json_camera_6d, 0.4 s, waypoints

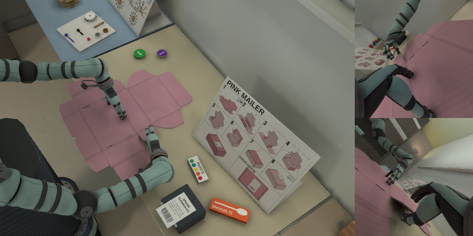R -108 78 1357, -16 -13 98, -17 -97 -15, 41, tips 14 14 105, 18 67 105, 3 68 105. L -263 -33 1459, 2 57 82, -65 -61 44, 81, tips 13 11 102, 18 -89 104, 4 -91 105. Base. Camera 1207, 0 -56 -83
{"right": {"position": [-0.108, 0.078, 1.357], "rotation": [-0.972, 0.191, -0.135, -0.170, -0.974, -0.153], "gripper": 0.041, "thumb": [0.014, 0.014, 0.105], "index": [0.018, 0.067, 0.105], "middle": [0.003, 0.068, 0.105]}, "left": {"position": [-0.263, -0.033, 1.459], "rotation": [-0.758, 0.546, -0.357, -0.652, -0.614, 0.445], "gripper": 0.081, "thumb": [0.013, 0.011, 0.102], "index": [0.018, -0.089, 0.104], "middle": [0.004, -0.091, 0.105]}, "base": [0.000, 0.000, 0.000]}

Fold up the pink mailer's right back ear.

{"right": {"position": [-0.115, 0.071, 1.371], "rotation": [-0.972, 0.189, -0.136, -0.168, -0.974, -0.155], "gripper": 0.044, "thumb": [0.013, 0.012, 0.105], "index": [0.018, 0.067, 0.105], "middle": [0.003, 0.068, 0.105]}, "left": {"position": [-0.264, -0.026, 1.470], "rotation": [-0.757, 0.541, -0.366, -0.653, -0.618, 0.437], "gripper": 0.073, "thumb": [0.014, 0.005, 0.103], "index": [0.018, -0.090, 0.104], "middle": [0.004, -0.089, 0.107]}, "base": [0.000, 0.000, 0.000]}
